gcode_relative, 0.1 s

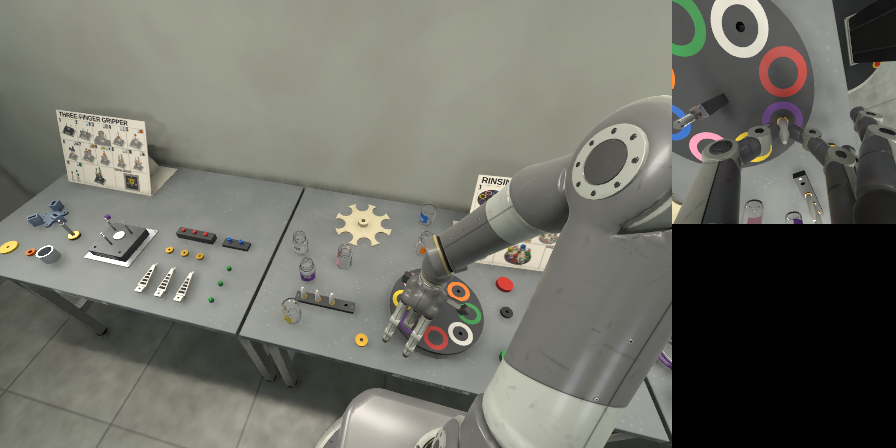R 406 55 82, -5 3 -100, -92 39 6, 7, tips 0 -17 175, 30 95 176, 0 14 177, -30 95 176. Base. Camera 15 176 855, 64 17 -75, 25 -97 0

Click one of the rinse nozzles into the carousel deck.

G91 G1 X0.0 Y0.0 Z1.8 A0.0 B0.0 C0.0 S0.0
